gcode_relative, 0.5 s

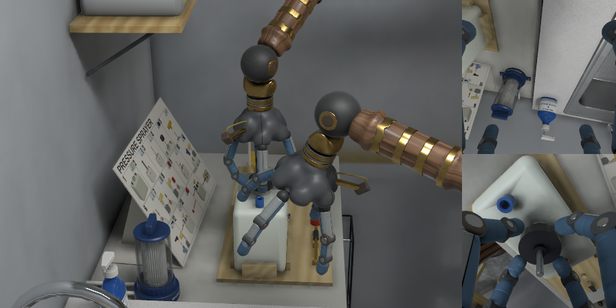R 585 301 218, 0 -1 -100, 54 -84 1, 63, tips 0 -39 179, 41 0 178, 0 43 179, -40 0 179. L 403 543 268, 36 5 -93, -91 23 -35, 195, tips 0 110 179, 110 0 179, 0 -110 179, -110 0 179. Base. Camera -190 1672 1084, 47 -76 -45, -86 -52 -3

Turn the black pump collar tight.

T1 G91 G1 X0.6 Y0.0 Z-0.2 A0.0 B0.2 C51.3 S68.0
T1 M100 (middle) -0.2 -2.5 0.5
